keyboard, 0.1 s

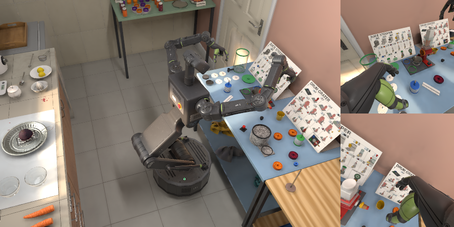R 768 1233 1486, -1 100 1, 98 1 20, 77, tips 15 1 124, 24 93 125, 6 93 125, -10 40 66, -22 39 59. L 401 1330 1854, 13 87 -47, -97 1 -25, 76, tips 15 -1 125, 23 -93 126, 6 -92 125, -10 -40 66, -21 -39 59. Base. Camera 1569, 0 72 69, 100 0 0

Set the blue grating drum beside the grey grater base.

R> d10 s22 e1 L> d2 f3 s3 i1 x1
